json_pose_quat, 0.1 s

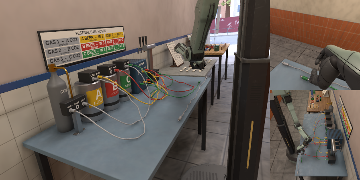R 129 -596 935, -11 -42 -90, -98 21 2, 8, tips 22 37 129, 23 76 131, 8 52 89, -13 48 80. Base. Camera 130 1064 1309, 32 -90 -31, -95 -31 -9
{"arm": {"position": [0.129, -0.596, 0.935], "rotation": [0.180, 0.613, -0.757, 0.135], "gripper": 0.008, "thumb": [0.022, 0.037, 0.129], "index": [0.023, 0.076, 0.131], "middle": [0.008, 0.052, 0.089], "ring": [-0.013, 0.048, 0.080]}, "base": [0.000, 0.000, 0.000]}

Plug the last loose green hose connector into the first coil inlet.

{"arm": {"position": [0.129, -0.596, 0.909], "ring": [-0.014, 0.048, 0.080]}}
